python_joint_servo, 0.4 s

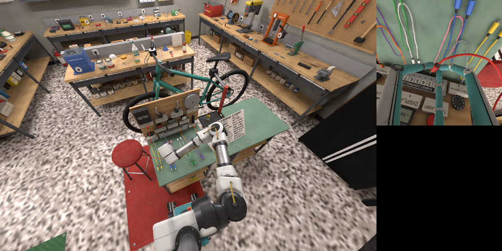R joints 89 22 -118 117 49 -76 31, 541 -10 132, 45 -9 -89, 25 97 3, 6, tips 0 -20 198, 4 2 200, -3 2 200. Torso joints 488. Base. Camera 12 -28 1167, 57 -17 -80, -30 -95 -1
arm.servo_j([1.546, 0.388, -2.063, 2.037, 0.863, -1.332, 0.547])
arm.gripper.move(0.006)
arm.move_thumb(0.000, -0.020, 0.198)
arm.move_index(0.004, 0.002, 0.200)
arm.move_middle(-0.003, 0.002, 0.200)
torso.move(0.488)
base.move(0.000, 0.000, 0.000)

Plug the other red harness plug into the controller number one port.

arm.servo_j([1.477, 0.236, -2.202, 1.719, 0.662, -1.103, 0.250])
arm.gripper.move(0.037)
arm.move_thumb(0.000, 0.004, 0.189)
arm.move_index(-0.031, -0.018, 0.179)
arm.move_middle(0.031, -0.018, 0.179)
torso.move(0.487)
